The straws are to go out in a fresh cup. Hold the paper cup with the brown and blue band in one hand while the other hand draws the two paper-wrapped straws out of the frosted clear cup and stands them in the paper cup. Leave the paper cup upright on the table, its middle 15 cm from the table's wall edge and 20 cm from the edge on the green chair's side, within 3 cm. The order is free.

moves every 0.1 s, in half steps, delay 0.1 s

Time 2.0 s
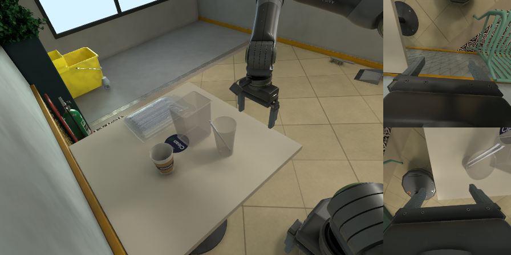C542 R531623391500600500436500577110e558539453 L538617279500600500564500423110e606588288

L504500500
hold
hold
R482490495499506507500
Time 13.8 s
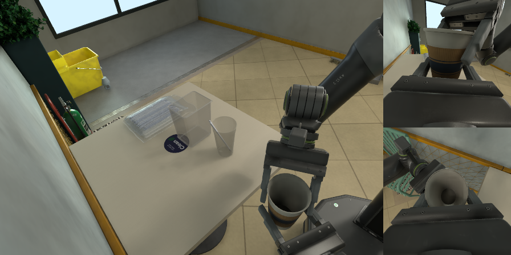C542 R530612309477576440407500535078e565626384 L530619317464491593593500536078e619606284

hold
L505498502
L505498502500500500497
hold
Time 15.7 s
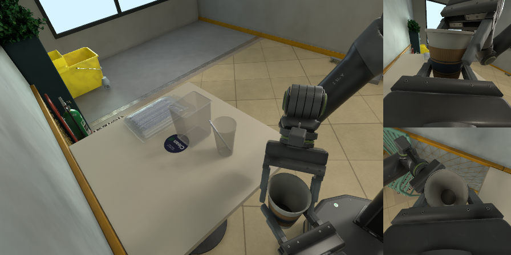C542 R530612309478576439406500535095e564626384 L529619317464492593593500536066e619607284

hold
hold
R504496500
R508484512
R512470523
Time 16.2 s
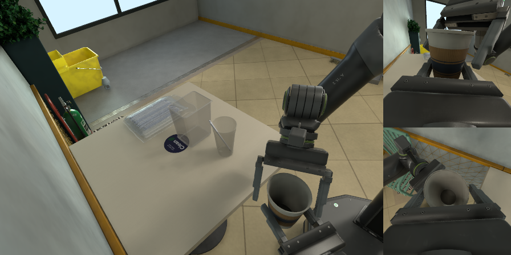C542 R530612309478576439406500535110e563625385 L530619317464492593593500536066e619607284

R515456539
R517452556500502500500
R505482578502510504500
R491520594505520506500
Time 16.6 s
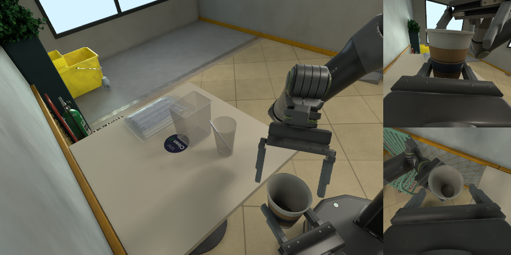C542 R533603319476576440407499536110e555616402 L529619317464492593593500536066e619606284

R479540597506528508500
R472546592505532511500
R469546582507532514500
R468542574510532515500 L505498497
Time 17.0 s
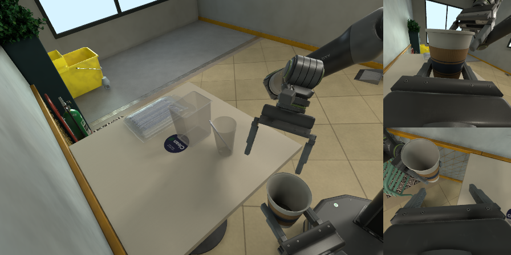C542 R527613340459576450417491555110e563611429 L530619317464492593593500536066e619607284

R469536567511534517500
R469534563511534517500
R471530559509532518500
R472528556509532518460
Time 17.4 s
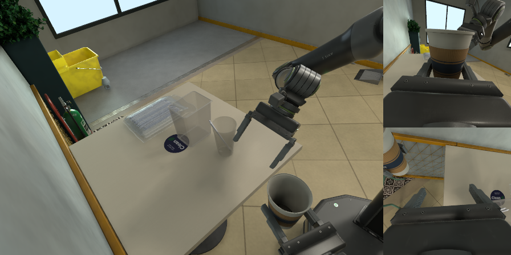C542 R520621355439573469435477573110e574615434 L530619317464492593593500536066e619606283

R472524552509532518460
R474522546510532520460
R477520543510532520500
R478518542510530520460
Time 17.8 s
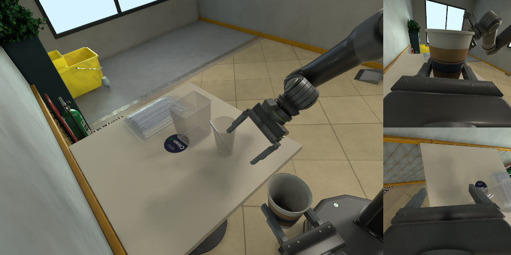C542 R513627366425565490458464584094e585624430 L530619317464492593593500536066e619606284

R479516539508530521500
R480514537508532521500
R482512536509532522500
R483510533509530522500
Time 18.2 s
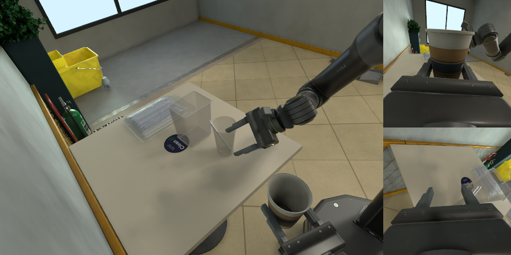C542 R508630375416553513485455588062e595632421 L530619317464492593593500536066e619606284

R485510532508530521500
R486508529508530521500
R487506529509530522500
R491506527509530522500
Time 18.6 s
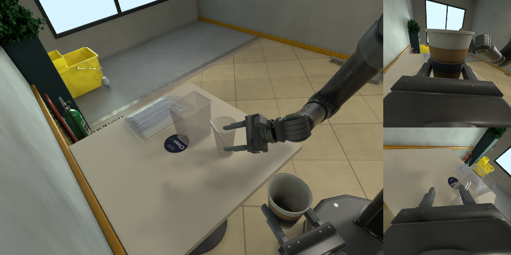C542 R504633382414538535512449585061e599636412 L530619317464492593593500536066e619606284

R492504524506530521500
R492504524506530521500
R494504523506530521500
R497502521507530523500
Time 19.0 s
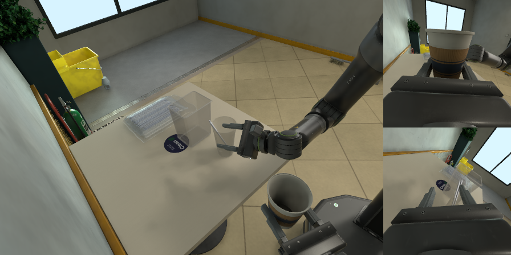C542 R502635388420521556540449576061e598637405 L530619317464492593593500536066e619606284

R499502521507530523500
R500502518506530521500
R502502517506530521500
R502502517506528521500
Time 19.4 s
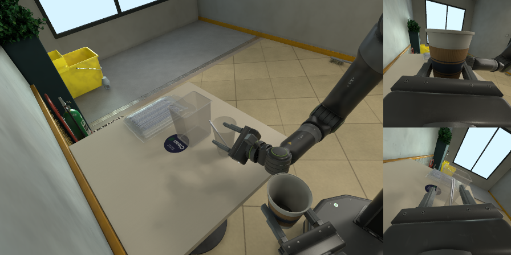C542 R501636392433505574564454561061e593637398 L530619317464492593593500536066e619606284

R503502514504526518500
R505500511504522516500
R505498506504516512500
R503498505502510508500
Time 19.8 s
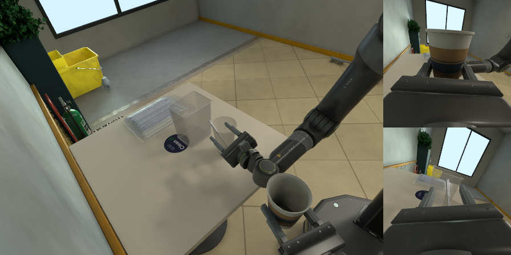C542 R501636395448494585580462547061e587636394 L530619317464492593593500536066e619606284

R503500505
hold
hold
hold
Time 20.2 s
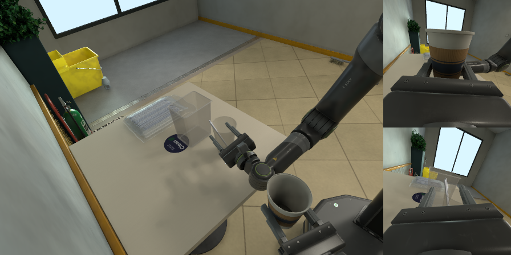C542 R501637395450492586582464544061e586636394 L530619317464492593593500536066e619607284

R487496524500500500484
R472494547
R469494554
R474496546500500500460
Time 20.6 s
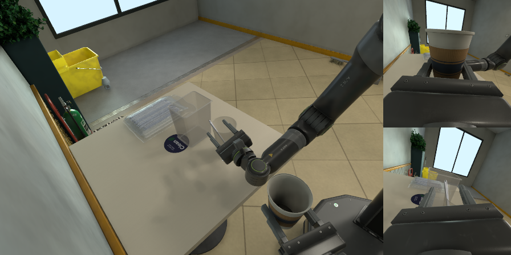C542 R497636402450492586582464544051e582634400 L530619317464492593593500536066e619606284

R483496533500500500467
R491494522
R496496511
hold
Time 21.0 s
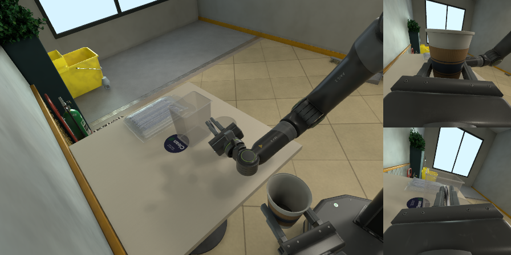C542 R493636409450492586582464544012e580632404 L530619317464492593593500536066e619607284

hold
hold
R503496501500500500497
hold
hold
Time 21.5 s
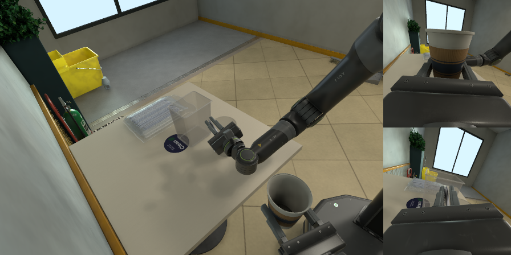C542 R493636409450492586582463544012e580632404 L530619317464492593593500536066e619607284

hold
R504498498500500500497
hold
hold
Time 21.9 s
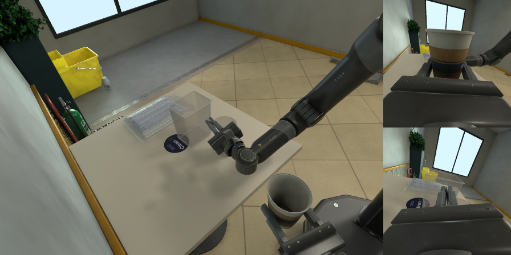C542 R493636409450492586582463544006e580632404 L530619317464492593593500536066e619606284

hold
R502484499
R500468500500500500509
R499448498
R499430498
